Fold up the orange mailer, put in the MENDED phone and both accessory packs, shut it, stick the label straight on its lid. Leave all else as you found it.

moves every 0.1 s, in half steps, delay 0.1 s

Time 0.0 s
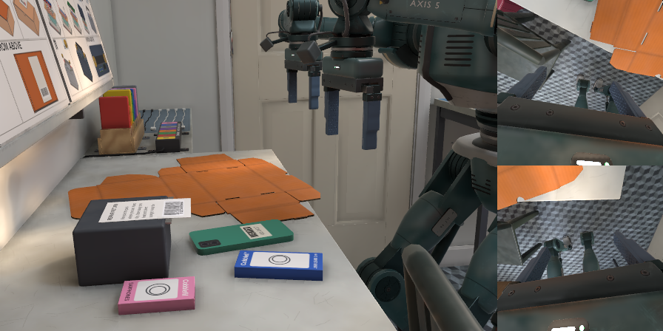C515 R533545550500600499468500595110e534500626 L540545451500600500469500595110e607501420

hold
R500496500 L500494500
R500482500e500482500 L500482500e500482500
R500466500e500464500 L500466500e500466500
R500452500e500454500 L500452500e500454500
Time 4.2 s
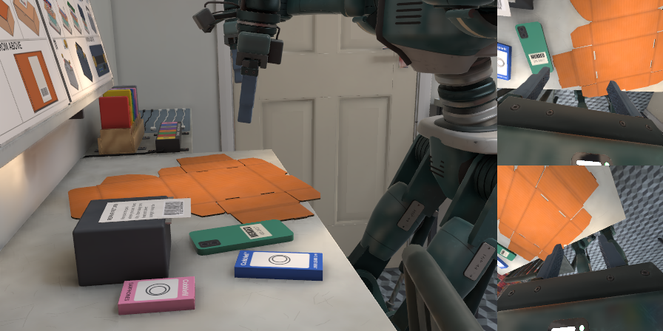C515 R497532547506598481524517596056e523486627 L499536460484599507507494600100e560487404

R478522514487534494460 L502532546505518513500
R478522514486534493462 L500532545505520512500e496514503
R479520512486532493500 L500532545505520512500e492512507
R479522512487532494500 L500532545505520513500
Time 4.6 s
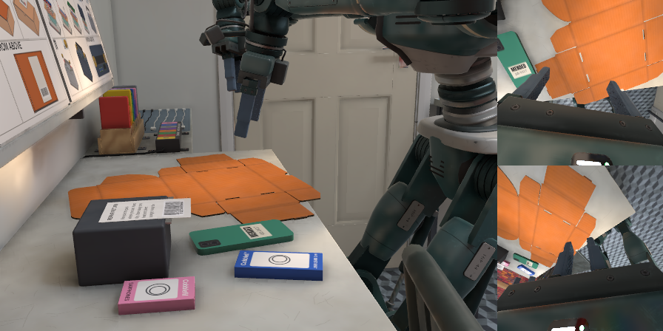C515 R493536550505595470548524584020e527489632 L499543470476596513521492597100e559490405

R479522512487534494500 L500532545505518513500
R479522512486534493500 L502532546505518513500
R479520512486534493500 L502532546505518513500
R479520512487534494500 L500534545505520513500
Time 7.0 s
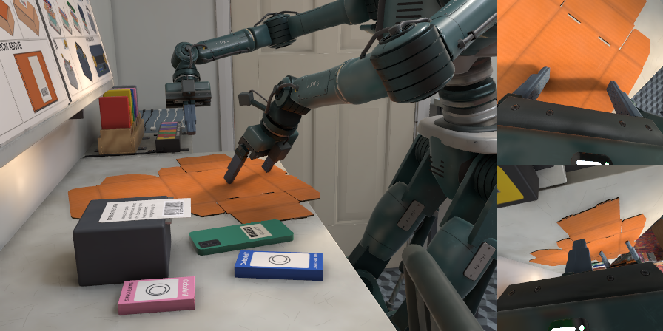C515 R466561553511579439598500518000e523503624 L498574507457579543571500570100e553513417

L508514506500504496500
L514514512500510496500
L521514517500514496500
L524514519500516496500
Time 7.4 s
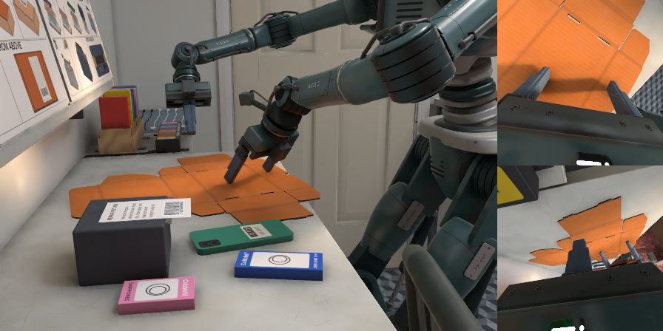C515 R466561553511579439598500518000e523503624 L498574508458579544573500569100e553513417

L525514521500516496500
L525514521500516496500
L526514520500516496500
L526514520502516496500
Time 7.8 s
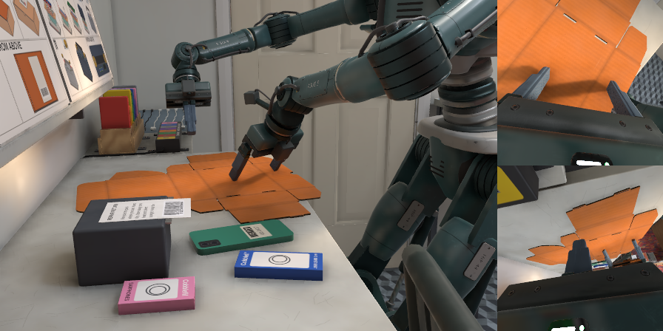C515 R466561553511579439598500518000e523503624 L502574511462579548579501561100e551512418

L526514520502516496500
L524514519500516496500
L518514513
L512514508500506496500
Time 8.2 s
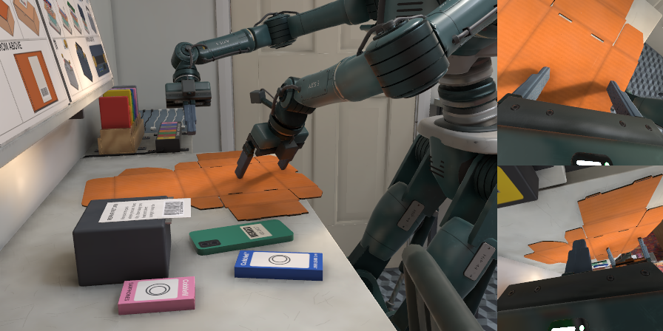C515 R466561553511579439598500518000e523503624 L505574514467579552585501553100e551512419

hold
hold
L500500500494494504500
L495486497488486512500e496506509
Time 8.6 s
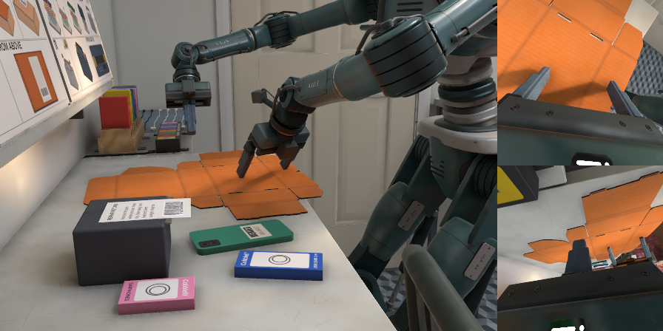C515 R466561553511579439598500518000e523503624 L506574515468579552586500552100e550512419

L496478500484486519500e494508513
L507476504484490523500e495512515
L521482506482494527500e496518518
L530484508481498529500
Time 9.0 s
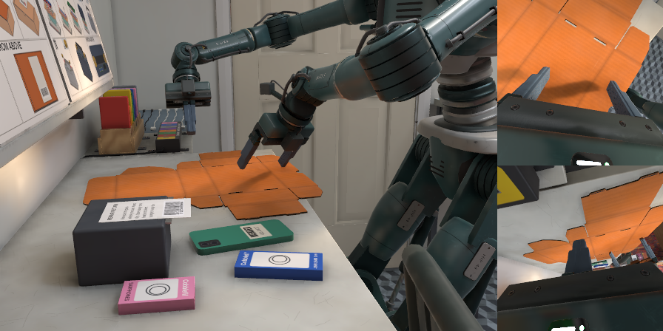C515 R465561553511579439598500518000e523503624 L506571515454579540579516558100e550514421

L529488510480500526500
L525492508483500521500
L515500505490500515500
L505508503
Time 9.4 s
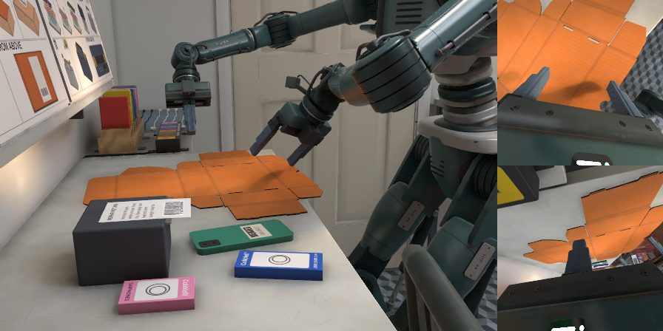C515 R465561553511579439598500518000e523503624 L512568517439574529574539555100e548518426

L502512501496500503500
L500514500496500503500
hold
hold
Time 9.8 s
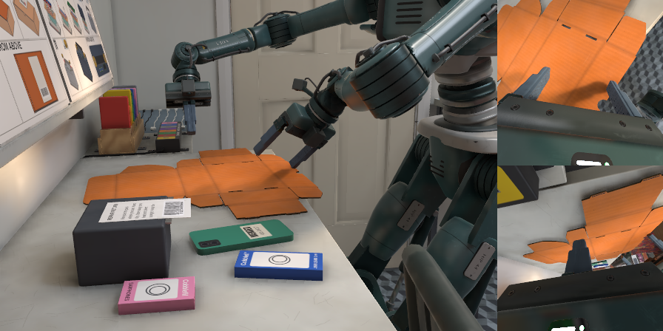C515 R466561553511579439598500518000e523503624 L513569517436571528572544554099e548520427

hold
hold
L498498499499500497500
L498492499502500496500
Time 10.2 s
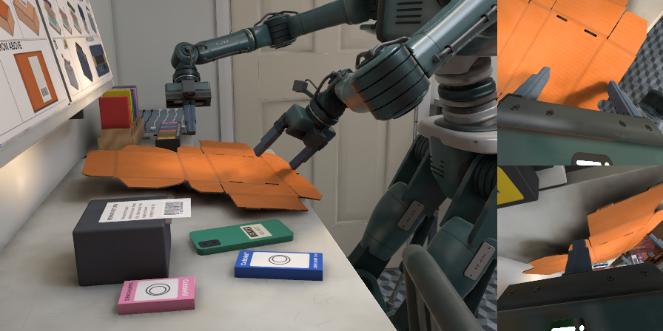C515 R466561553511579439598500518000e523503624 L513569517436571528572543554099e548520427

L498498499
L498508499
L498514499496500503500
L498516499
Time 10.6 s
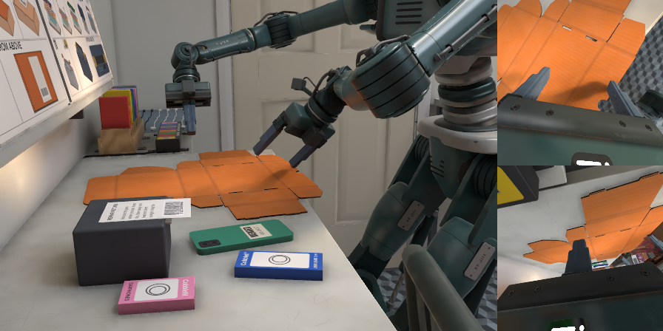C515 R466561553511579439598500518000e523503624 L512569517437572529572542555100e548520427

L498514499
hold
hold
L498506499
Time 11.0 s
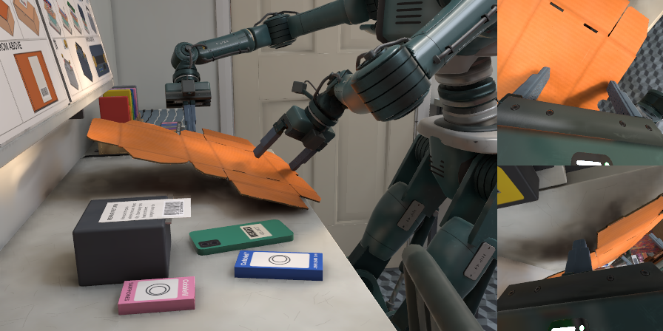C515 R465561553511579439598500518000e523503624 L512570517436572528572543554099e549521427

hold
R497508496
R490530484500494500500
R486550471500492500500
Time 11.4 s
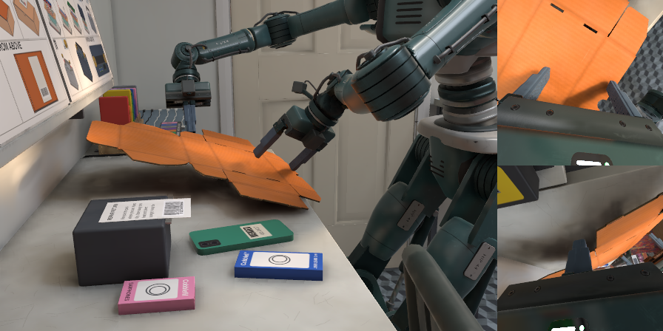C515 R465561552511579439598500518000e523503624 L512570517436572528572543554099e549521427

R493544461500494500500
R501528458 L499508497501500498500
R506514456 L497514496508500488500
R507510459 L496520496513500478500e505486480
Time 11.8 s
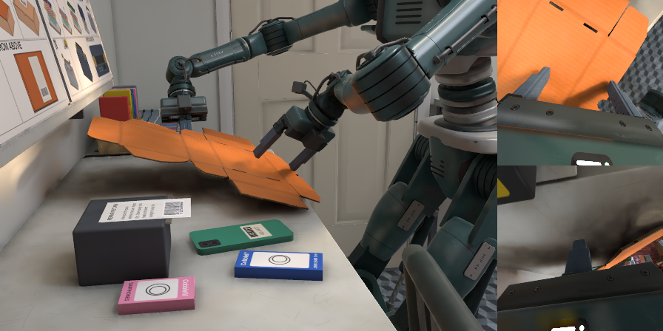C515 R464569545513579440598500522000e520508616 L512570517437572529572542554099e549521427

R505506476 L495524493519500471500e507482477
L495526493519498471500
R500500500 L495528493519498471500
R501498494 L496530494516498472500
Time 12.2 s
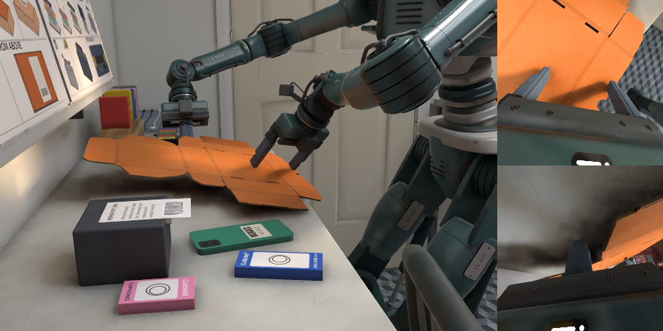C515 R465571539513579440598500522000e519509614 L512573517450577539578520558099e551517422

R505488471 L496530494515498474500
R509478451 L498530495511498478500
R510480438504498500500 L498528495504498488500
R511494436511498501500
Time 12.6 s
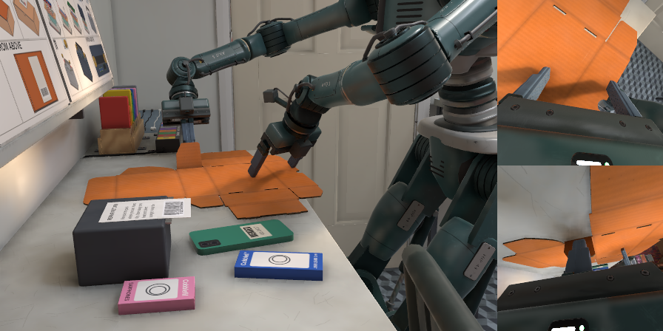C515 R467568534513579440598500522000e518508612 L511574516464579550581499559099e552514419

R510512436514500503500
R510520440516500504500
R510522445514500503500
R506518452513500502500
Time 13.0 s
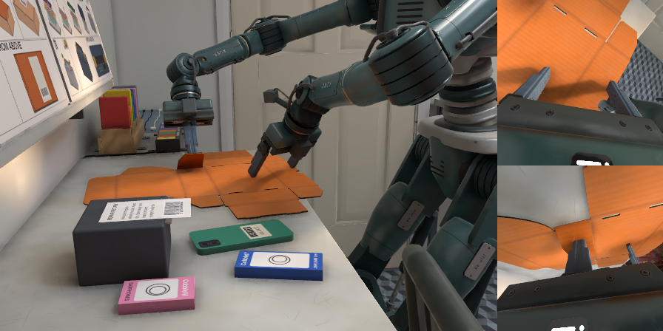C515 R470569521512584448597500522000e514507603 L511574516463578550580500559099e552514419

R504522469510500503500
R501524485508500502540
R497516501508500502540
R496506507508500502540
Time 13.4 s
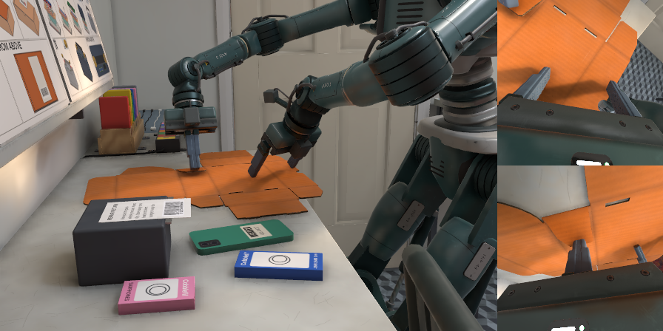C515 R471573514510588455597500522000e512507596 L511574516463578550580500559099e552515419

R495502511511500501540
R494498513513502502540e495480497
R495494511513500502540e494478495
R495494511511500501540e496480498
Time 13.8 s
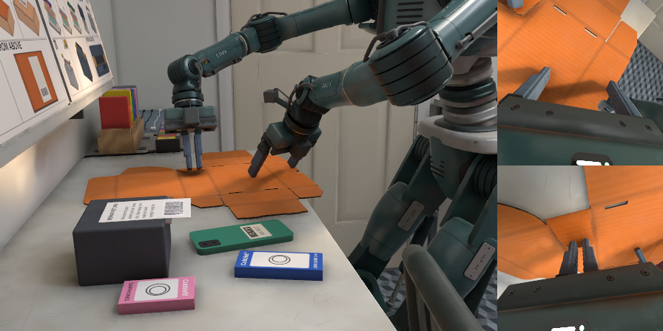C515 R471573515509592461598500522015e511504595 L511574516463578550580500559099e552515419

R496496512511500501540
R496494513514500503540
R494498521521500503538
R489500530526500506500
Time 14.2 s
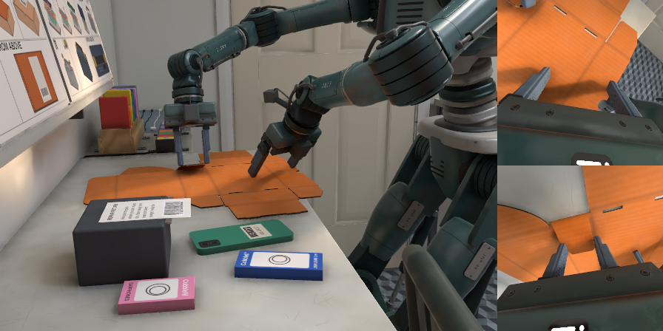C515 R470571518507595470598500522051e510500594 L511574516463578550580500559099e552515419

R488504539532500507500
R488502539530500506500
R493502523519500503500
R496502507
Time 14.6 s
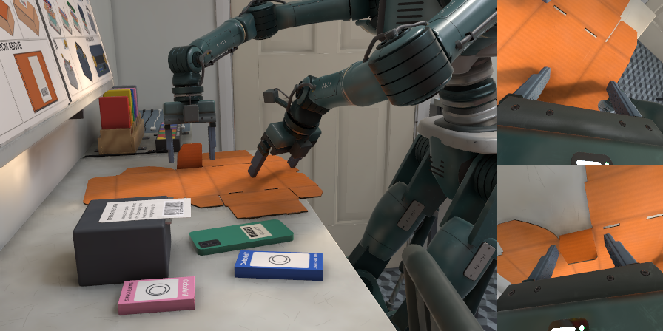C515 R468571525502600490598501522080e509496591 L511574516463578550580500559099e552515419

R497504501
hold
hold
hold
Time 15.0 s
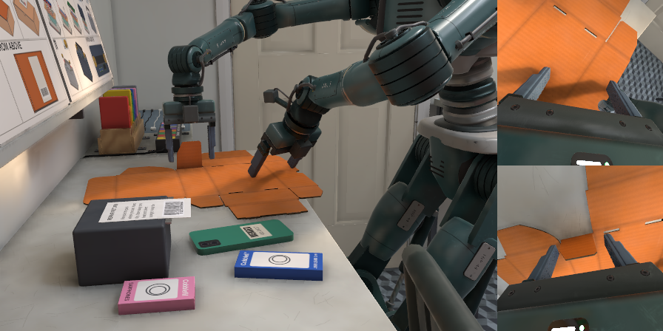C515 R468571527501600493598500522080e508495590 L511574516463578550580500559099e552514419

R496504498
hold
hold
R499504502
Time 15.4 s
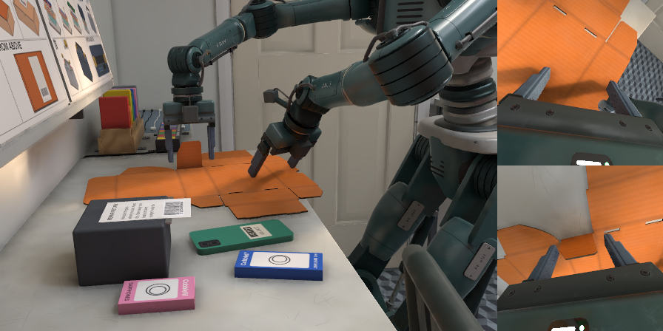C515 R468571526501600493598500522080e508495590 L511574516463578550580500559099e552514419

R504506504
R513504506
R515494505
R512484504
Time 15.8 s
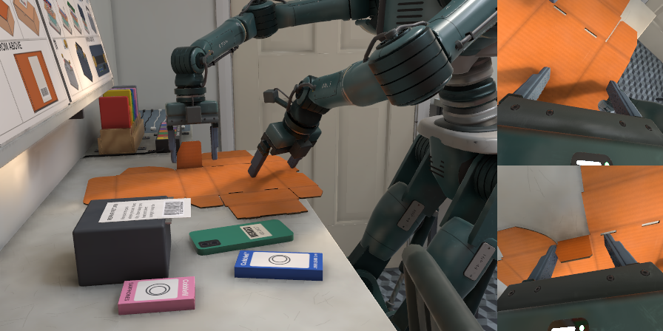C515 R470571527501600493598501522080e509495592 L511574516463578550580500559099e552514419

R514482503
R520480501
R524482501
R527484504
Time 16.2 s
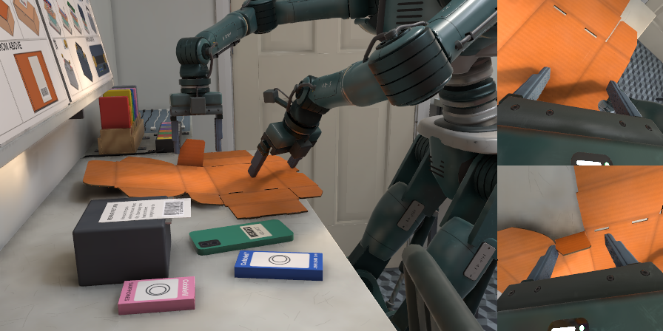C515 R472566528500600492598502522082e509492595 L511574516463578550580500559099e552515419

R535486506
R541486507
R547492508
R549500509
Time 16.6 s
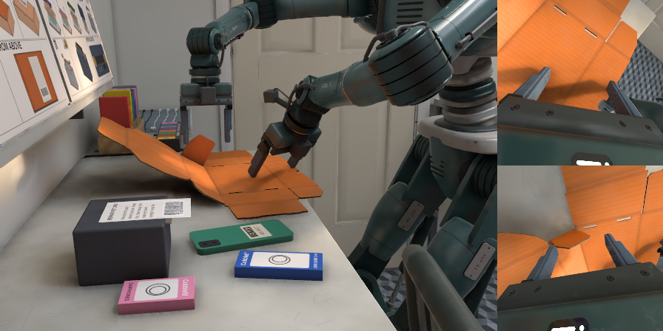C515 R479561529499600492597503522081e510489600 L511574516463578550580500559099e552514419

R548508511
R547516512
R546522511
R544528511
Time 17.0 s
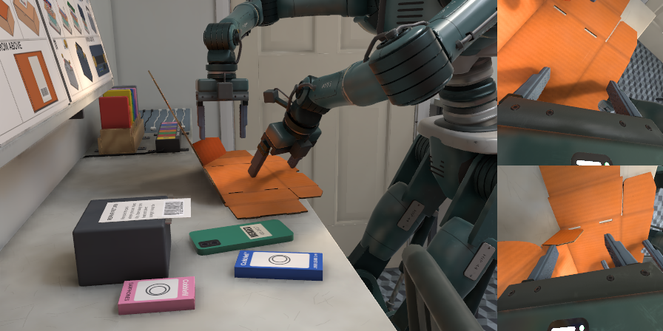C515 R487560530498600492597504522080e511488604 L511574516463578550580500559099e552514419

R528526507
R512522504
hold
hold
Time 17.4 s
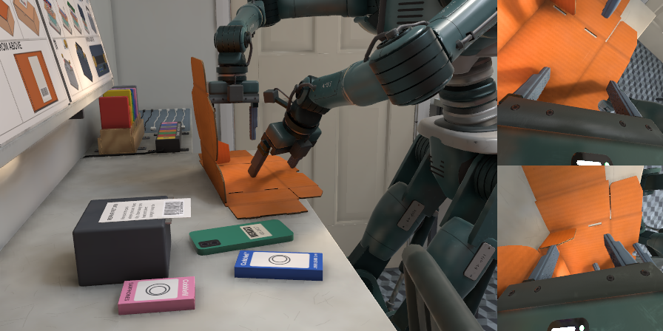C515 R492561531499600493598503522079e512488606 L511574516463578550580500559099e552514419

R484510496
R467504490
R457506488
R459510489
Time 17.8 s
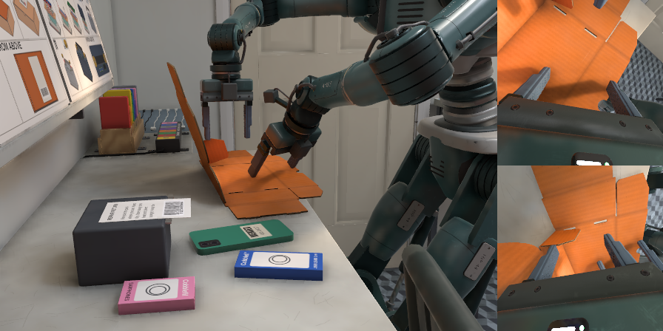C515 R487560530499600493598503522079e511488605 L511574516463578550580500559099e552514419

R462514490
R467514490
R470512492
R476508490
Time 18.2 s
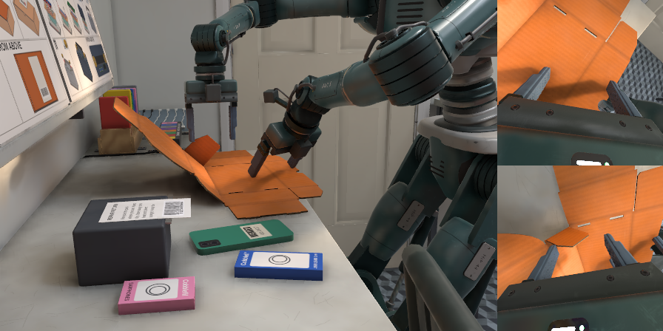C515 R479560528500600493598502522080e510489600 L511574516463578550580500559099e552515419

R489504477497500496500
R506502465495500497500
R521506470488500496500
R530510484484498496462e507506526
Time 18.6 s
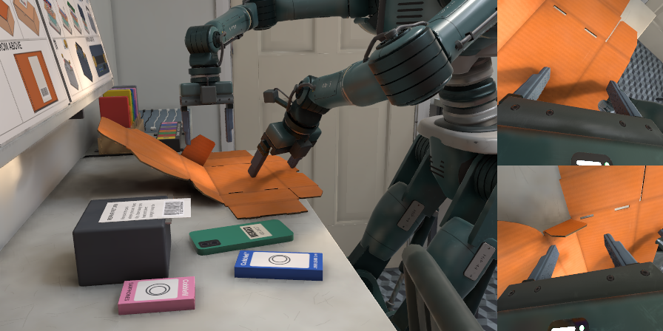C515 R480561522503599489597500522080e509491596 L511574516463578550580500559099e552515419

R536516495480500495500e509510536
R536518500480500495500
R535524506480500495500
R531524509478500496500
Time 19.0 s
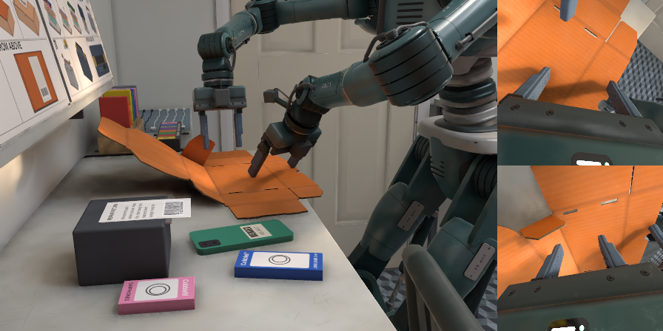C515 R487564522505597477597500523057e511493602 L511574516463578550580500559099e552515419

R530532512476500495500
R529538514476500495500
R523540516479500494500
R518538513482500496500
